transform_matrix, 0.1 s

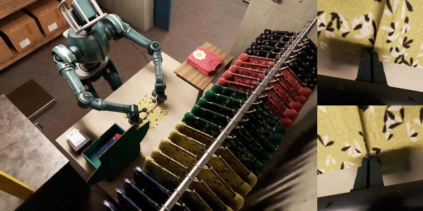R 552 -116 14, 0 1 -100, 100 -1 0, 2. L 549 141 14, 0 0 -100, -100 -1 0, 2. Base. Camera 1163 -617 1501, -34 42 -84, 75 66 3
right matrix: 0.007 1.000 0.004 0.552 1.000 -0.007 0.014 -0.116 0.014 0.004 -1.000 0.014; gripper: 0.002
left matrix: 0.013 -1.000 0.001 0.549 -1.000 -0.013 0.005 0.141 -0.005 -0.001 -1.000 0.014; gripper: 0.002
base: 0.000 0.000 0.000

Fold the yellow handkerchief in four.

right matrix: -0.002 1.000 0.007 0.552 1.000 0.002 0.000 -0.114 0.000 0.007 -1.000 0.036; gripper: 0.005
left matrix: 0.013 -1.000 0.002 0.548 -1.000 -0.013 0.006 0.140 -0.006 -0.002 -1.000 0.036; gripper: 0.006
